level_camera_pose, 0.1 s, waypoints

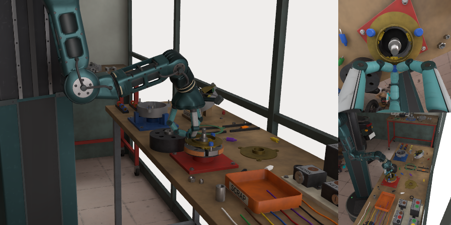R 62 402 1222, 1 100 0, -64 1 -77, 8, tips 0 -13 136, 12 7 136, -10 6 136. Base. Camera 480, 0 26 97, 100 -2 0
R515600556501600500436501423008t500500500i500500500m500500500 B500500500

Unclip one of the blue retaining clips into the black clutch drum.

R515598556500600500436500423013t500520482i473484470m526485470
